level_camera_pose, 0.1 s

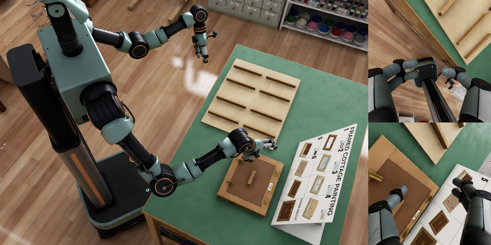R 306 1259 666, 52 82 22, 77 -57 30, 92, tips 0 -55 146, 12 53 147, -12 54 147. L 69 1227 1174, 10 94 -32, 27 -33 -90, 41, tips 0 30 129, 12 -29 131, -12 -29 131. Base. Camera 2153, -2 84 55, 100 2 0
R576815416552582522577443530092t500500500i500500500m500500500 L517807543510594468527467410041t500500500i500500500m500500500 B500500500

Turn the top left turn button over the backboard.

R587814413551580532569440541092 L517807543510594468527466410041
